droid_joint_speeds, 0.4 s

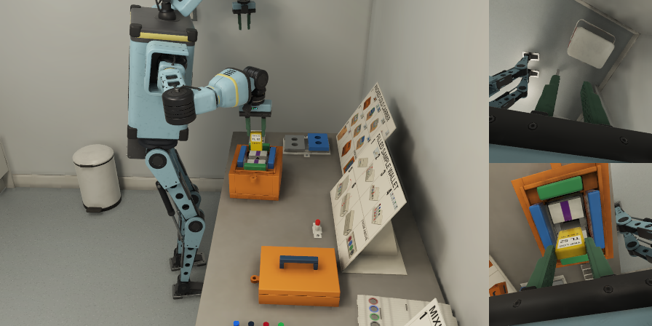R joints 88 95 -76 130 -88 91 -37, 283 -433 220, 2 0 -100, -95 31 -1, 41. L joints -18 120 32 97 116 -88 108, 413 443 356, 1 0 -100, 100 -6 1, 32. Torso joints 511. Base. Camera -41 -1970 1036, 15 84 -51, 98 -19 -2

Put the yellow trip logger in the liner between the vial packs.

[-0.16, -0.03, -0.12, -0.04, -0.15, -0.20, -0.01, 0.67, 0.00, 0.00, 0.00, 0.00, 0.00, 0.00, 0.00, 0.71, 0.000, 0.000, 0.000, 0.000]
